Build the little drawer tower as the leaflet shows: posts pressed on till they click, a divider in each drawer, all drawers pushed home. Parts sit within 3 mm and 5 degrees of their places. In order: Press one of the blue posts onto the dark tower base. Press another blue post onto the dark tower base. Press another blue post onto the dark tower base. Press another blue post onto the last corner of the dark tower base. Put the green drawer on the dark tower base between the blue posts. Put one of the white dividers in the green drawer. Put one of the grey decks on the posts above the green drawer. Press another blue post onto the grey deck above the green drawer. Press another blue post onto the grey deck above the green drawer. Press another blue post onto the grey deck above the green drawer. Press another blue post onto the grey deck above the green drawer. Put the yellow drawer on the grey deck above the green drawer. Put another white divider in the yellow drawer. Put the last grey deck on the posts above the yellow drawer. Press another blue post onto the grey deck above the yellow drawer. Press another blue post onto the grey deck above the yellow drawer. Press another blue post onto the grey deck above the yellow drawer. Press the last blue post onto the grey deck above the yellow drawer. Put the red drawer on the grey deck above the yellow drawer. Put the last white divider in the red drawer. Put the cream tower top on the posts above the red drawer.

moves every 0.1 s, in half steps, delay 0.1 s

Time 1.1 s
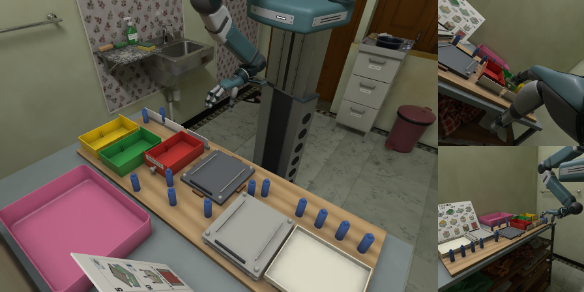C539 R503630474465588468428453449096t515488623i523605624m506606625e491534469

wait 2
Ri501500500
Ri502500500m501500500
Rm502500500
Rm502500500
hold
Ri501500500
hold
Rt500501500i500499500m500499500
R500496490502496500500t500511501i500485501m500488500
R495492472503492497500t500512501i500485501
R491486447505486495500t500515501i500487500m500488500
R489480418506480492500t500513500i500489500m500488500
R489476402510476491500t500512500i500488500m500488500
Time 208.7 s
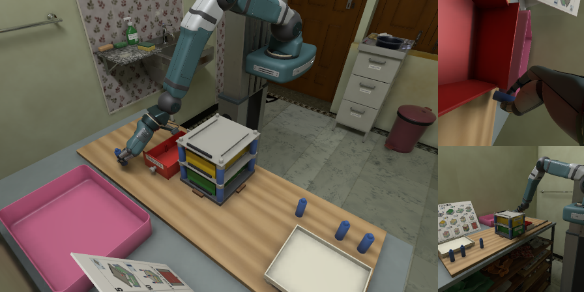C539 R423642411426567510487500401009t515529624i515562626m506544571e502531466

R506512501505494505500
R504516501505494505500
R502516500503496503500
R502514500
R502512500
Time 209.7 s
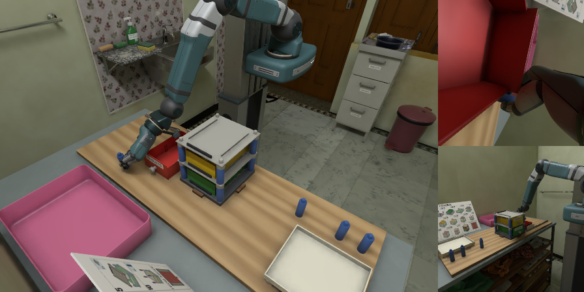C539 R424646411424564509490503401009t515529624i515562626m506544571e502534464

Rt500501500i500499500
Rt500499500i500501500
Rt500497500i500504500
Rt501495500i500506500
Rt501488500i500513500m500500502
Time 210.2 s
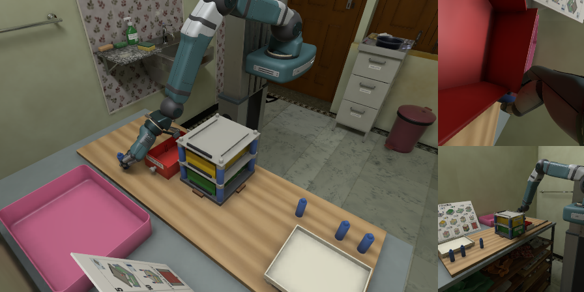C539 R424646411424564509491503401011t514527624i515563626m506544571e502534464

Rt502487500i500510500
Rt502489499m500500502
Rt502493499m500500502
hold
R500498502
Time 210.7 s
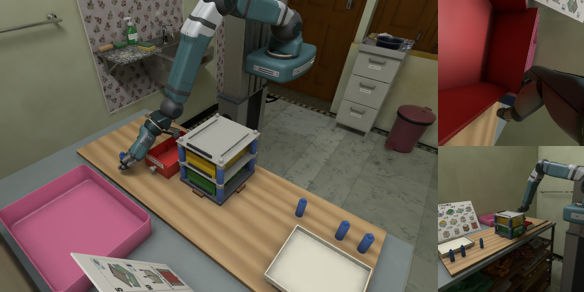C539 R424646411424564510490504401032t516512624i515575626m506544574e502534465

R500484500t500501501
R500466500t500502501
R500450500500500500500t499506501
R500442500t499506500
R498452500497504495500
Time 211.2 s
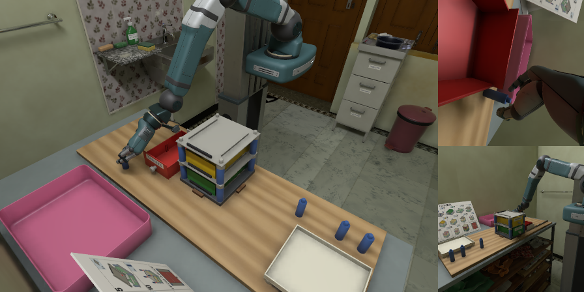C539 R424638411424564510490503401029t516515625i515575626m506544574e503529466

R496464501493510487500
R496476501490514482500
R496482499487518479500
R496484499486520477500
R494484499486522475500
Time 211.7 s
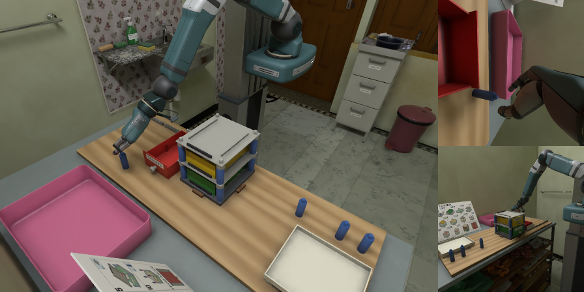C539 R424631412436576512479497402026t515518624i515575626m506544574e506522469

R494486501486522475500
R496486501486522477500
R496486499486522477500
R496484499486524477500
R494484501486524477500
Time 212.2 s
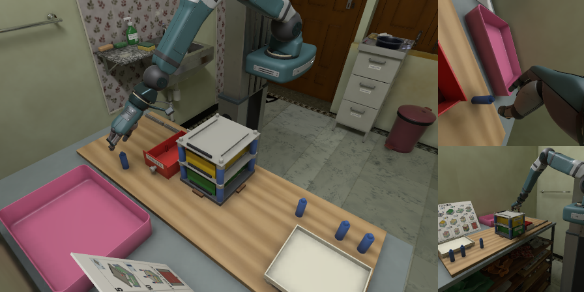C539 R423627411457590512457492410026t515518624i515575626m506544574e506520470

R494486501487524479500
R494488501489524478500
R494486501489526478500
R496486501489526478500
R496486501489526478500
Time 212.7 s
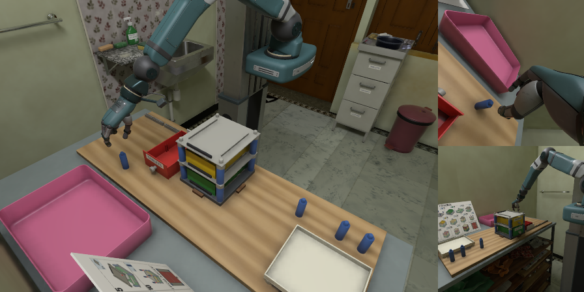C539 R423624412478597509438493422026t515518624i515575626m506544574e506519472

R497488503489526480500
R497490503489526480500
R496490501490522484500
R496492501493516489500
R498496500496510493500
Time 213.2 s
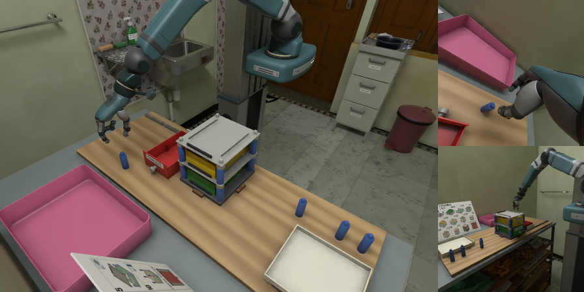C539 R423621412498600501419499441026t515518624i515575626m506544574e505519473

hold
R500500500500500500500
hold
R500498502
R500492502
R500486500
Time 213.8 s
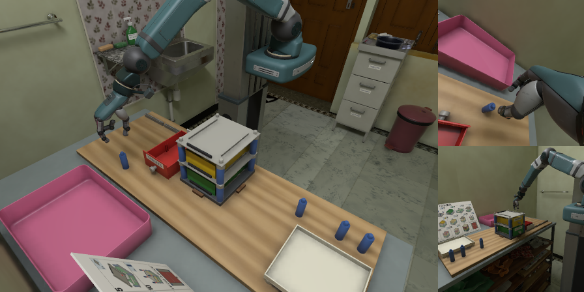C539 R423621412501600500418501443026t515518624i515575626m506544574e505519473

R500488500
R500496500
hold
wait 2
Rt500497501i500505501m500500504
Rt500488501i502514501m499504522
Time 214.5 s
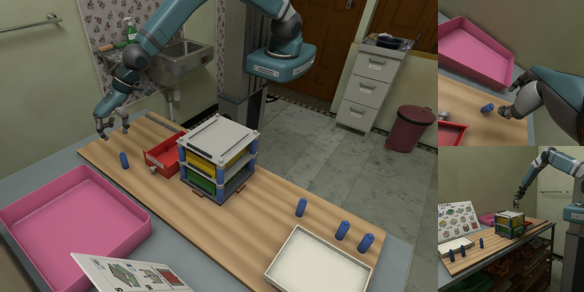C539 R423619412500600500418501443026t515518624i515575626m506544574e505518473

Rt500478500i505523500m498527543
Rt500475499i506521499m500552545
Rt500481497i506516497m501553527
Rt500490498i504508498m502538508
Rm501518500
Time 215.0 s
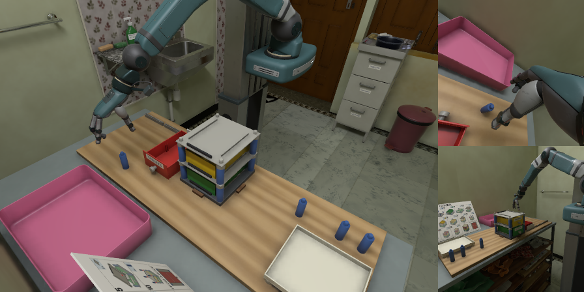C539 R423619412500600500418501443081t515493625i521600626m505579623e505518473

hold
R500502500t500508501i501495500m500494499
R497510505t500511502i500488501m500489500
R496522511t500515501i500489500m500488500
R494538518500502500500t500512500m500488500
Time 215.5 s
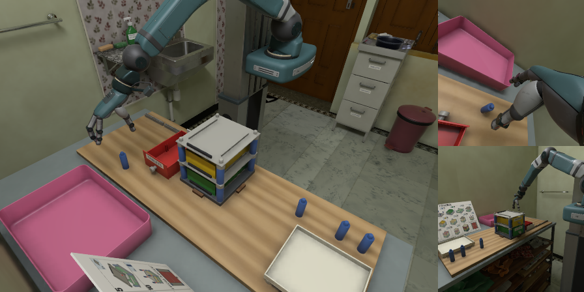C539 R422620412500600500418501443088t515495624i524598627m506599625e505519473

R491550523500504500500t500510500i500493499m500488500
R491544521t500511500i500489500m500488500
R493530514499502502500t500512500i500488500m500488500
Ri500489500m500488500
R501504504t500509500i500489500m500495500
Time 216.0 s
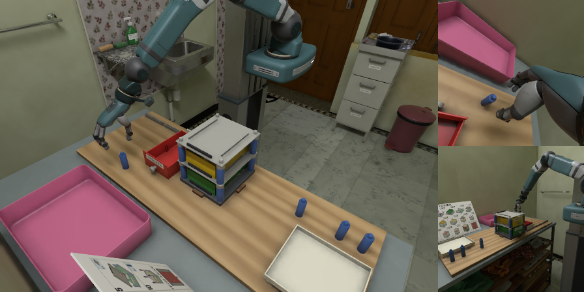C539 R420630417500600500416500445053t515513625i523582626m506580625e501523473

R500500502t500502500i500495500m500495500
Rt500503500i500495500
Rt500500499i500499500m500499500
Rt500503500i500498500m500499500
Rt500502500m500499500
Rt500502500i500498500
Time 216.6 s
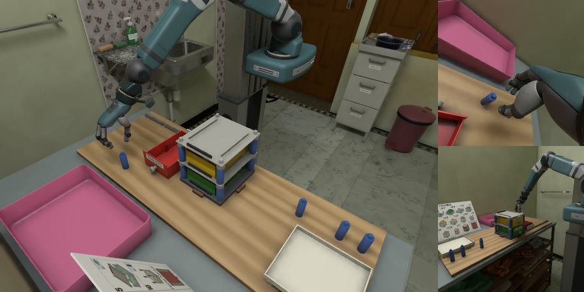C539 R420630417499600500416500446037t515520624i523572626m506572625e501524473

R502502500t500502500m500499500
R506510492t500501500i501500500
R510520483500498498500i500501500
R515530476500496498500i500501500
R517536475500496500500i500499500
R511536485t500509498i500495499m500496499
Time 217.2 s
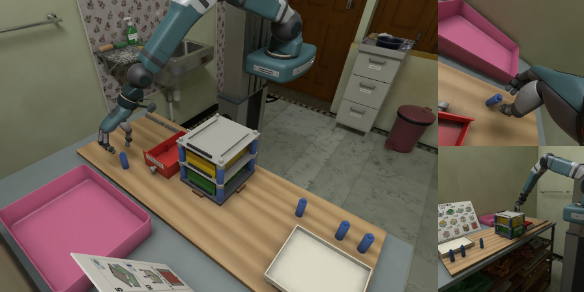C539 R422633415500600500417500445033t515523625i524571626m506571625e501526471

R503530495t500503500i500497500m500497500
R502518500500500500500t501511498i499495499m500495499
R500506500t500498500i500501500m500501500
Rt500498500i500501500m500501500
R500500500t499500501i501497501m500497501
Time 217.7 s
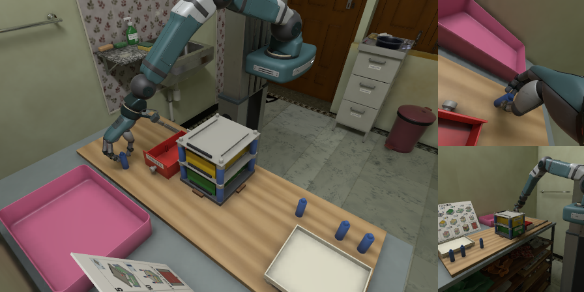C539 R424641412500600500418500443021t516531623i523566625m506567625e500530469

Rt500502501i500497501
Ri500495500m500496500
Rt500504501i500493500m500495500
Rt500504500m500495500
Rt500500499i500494500m501500500
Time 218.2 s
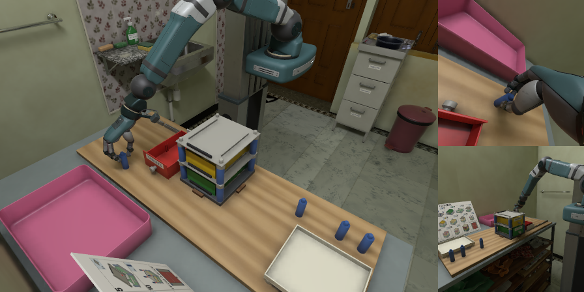C539 R424641412500600500418500443018t515530625i524562626m506564626e500530469

Rt500508498i499496499m500497499
Rt502520494i498492497m500491496
Rt503526491i498490496m499488495
Ri498489495
Rm499487494
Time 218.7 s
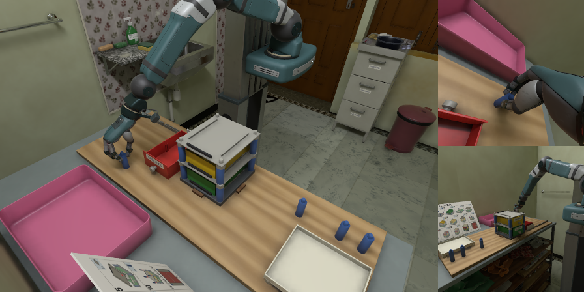C539 R424641412500600500418500443013t515532624i524558626m506562626e500530469

Rt502523492
hold
hold
R502482500
R508464500
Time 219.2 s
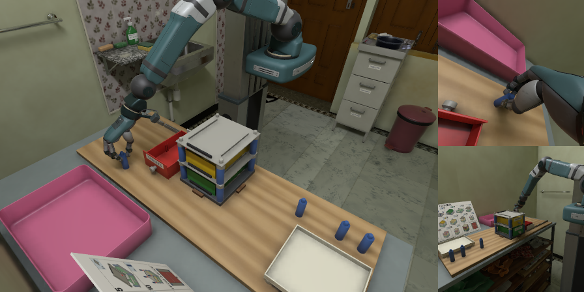C539 R424641412500600500418500443012t516533624i524558625m506562625e500530469

R529446499500496500500
R549436499502494500500
R565430497502494500500t502524491i498489496m500486494
R575432496500492500500t502527489i497487495m500485493
R583434496500490500500t503530487i497486495m499483492
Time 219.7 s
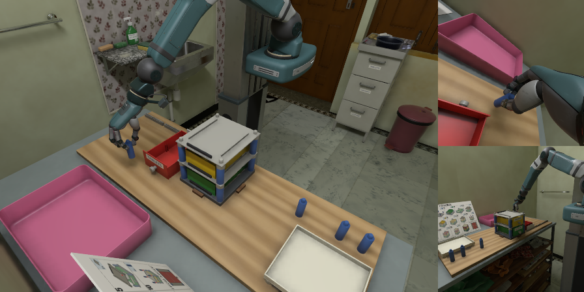C539 R433627412500600500420500440012t516533624i524558625m506562626e508516472

R587438496501490498500t503532486i497485494
R587440496501490498500
R589440495501488498500t503531486
R591440495501488498500i496488495m501482491
R591442495500488498500
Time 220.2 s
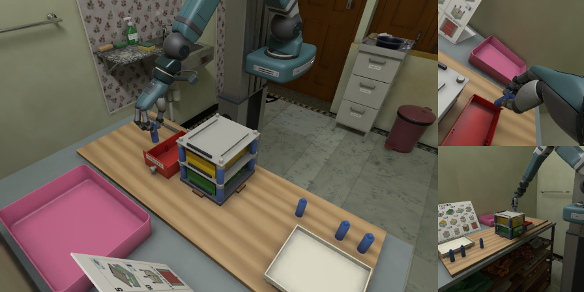C539 R456610411500600500426500433009t516535624i525556625m504562626e524499478

R591444495500486500500
R593448492502486500500
R599464493501484498500
R605478493501484498500
R607486493500482498500
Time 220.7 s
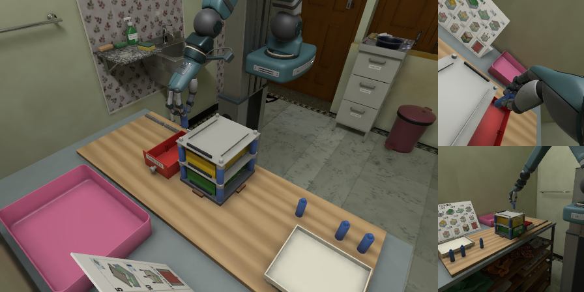C539 R480596411500600500435500424009t516535624i524556625m504563626e541487486

R609492492500480500500
R611494492500478500500
R611492492501478498500t502529487
R611492492501478498500
R607494493500478498500
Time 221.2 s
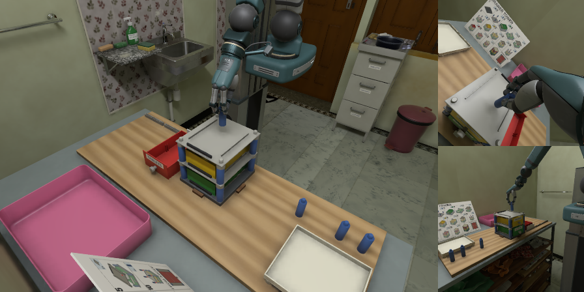C539 R509593410499600500451500413009t516535624i524556625m504563626e553482494

R591496495500480498500
R572500493500484498500
R548512495501490498500
R528520495501494498500
R514516497t501526489i497489495
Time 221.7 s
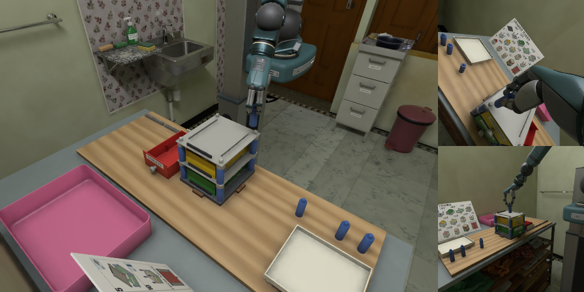C539 R529593409500600500465500406009t516535624i524556625m504563626e558481498

Rt500520493i498492497m501485493
hold
hold
Rt500521492
hold
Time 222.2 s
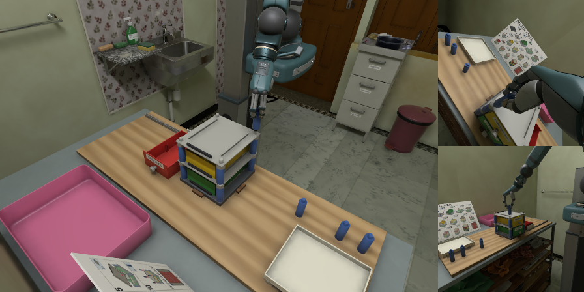C539 R531595409500600501466501406010t515534624i524556625m505563626e558481496

hold
R500504500498500500500
R500510500
R500516498
R500520500
